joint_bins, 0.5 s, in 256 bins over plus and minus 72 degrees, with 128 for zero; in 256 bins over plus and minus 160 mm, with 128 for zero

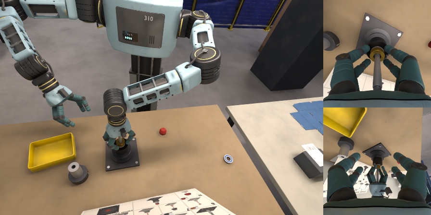R joints 100 71 -119 118 -74 43 49, 434 -183 1011, 15 53 -84, -97 26 0, 70, tips 19 -44 131, 19 43 131, -19 43 131, -19 -43 131. L joints 88 10 -108 78 -88 72 -159, 483 1 959, 0 0 -100, -68 73 0, 30, tips 19 23 131, 19 -23 131, -19 -23 131, -19 23 131. Torso joints 803. Base. Camera 814 144 1544, -69 0 -73, -12 99 11

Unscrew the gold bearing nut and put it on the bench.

128 128 128 128 128 128 128 161 128 128 128 128 128 128 128 128 128 128 128 128 128 128 128 128 128 128 126 38 128 120 128 128 135 128 128 135 128 128 120 128 128 128 128 128
